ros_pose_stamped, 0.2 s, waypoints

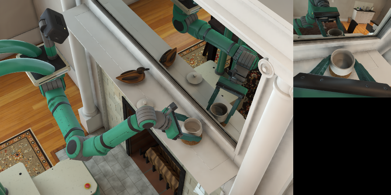R 419 -679 44, 73 -26 -63, -34 -94 0, 87. Camera -267 -1313 1421, 35 51 -78, 82 -57 0
pose: {position: {x: 0.4190, y: -0.6789, z: 0.0438}, orientation: {x: 0.889, y: -0.154, z: 0.426, w: 0.074}}
gripper: {position: 0.0873}

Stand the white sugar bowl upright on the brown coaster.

pose: {position: {x: 0.4183, y: -0.6798, z: 0.0339}, orientation: {x: 0.888, y: -0.155, z: 0.426, w: 0.076}}
gripper: {position: 0.0772}
